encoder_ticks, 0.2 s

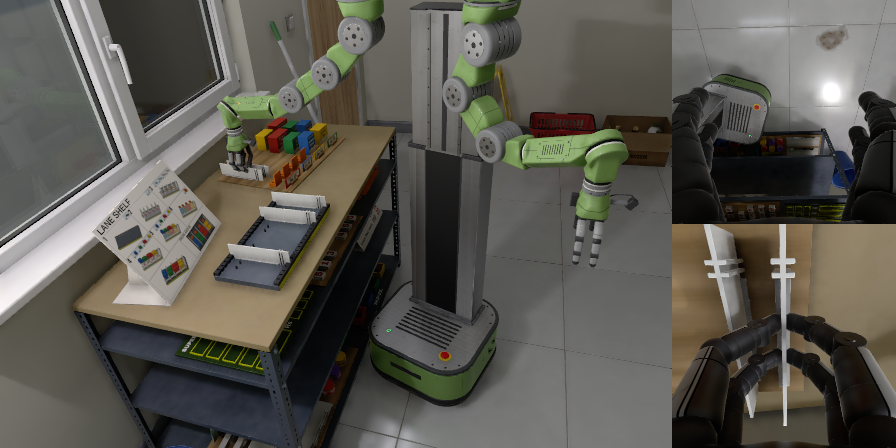R joints 78 44 2 38 149 101 59, 196 -748 63, 0 0 -100, 98 19 0, 0, tips 18 -7 146, 18 7 146, -18 7 146, -18 -7 146. L joints 68 -26 64 74 121 147 -112, 212 526 168, 0 0 -100, 97 26 0, 126, tips 18 74 147, 18 -74 147, -18 -74 147, -18 74 147. Torso joints 831. Base. Camera 1326 699 957, -62 -55 -56, -60 79 -10
2938,2547,2067,2484,3743,3196,2723,0,18,-7,146,18,7,146,-18,7,146,-18,-7,146,2826,1753,2778,2891,3424,3719,768,126,18,74,147,18,-74,147,-18,-74,147,-18,74,147,831,0,0,2048

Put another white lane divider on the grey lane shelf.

2929,2469,2158,2575,3672,3343,2659,0,18,8,138,18,-15,135,-18,-15,134,-18,14,134,2827,1755,2776,2890,3425,3718,769,126,18,74,147,18,-74,147,-18,-74,147,-18,74,147,832,0,0,2048
